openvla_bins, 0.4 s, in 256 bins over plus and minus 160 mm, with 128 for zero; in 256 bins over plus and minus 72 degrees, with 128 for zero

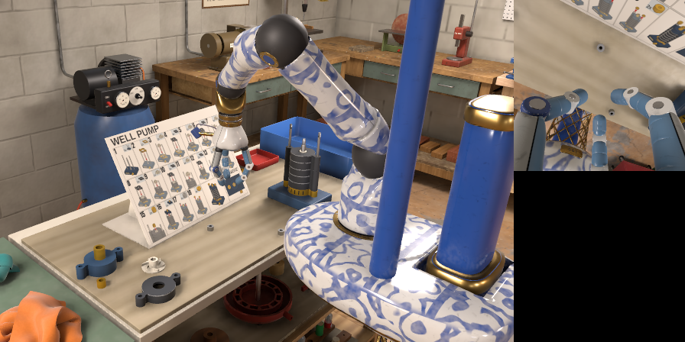R -72 18 1353, -4 91 40, 68 -27 68, 33, tips 0 -25 147, 21 12 146, -21 12 146. Base. Camera 737, 4 -92 -40

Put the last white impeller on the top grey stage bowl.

71 178 89 128 129 129 58 128 128 128 128 128 128 128 128 128 128 128 128
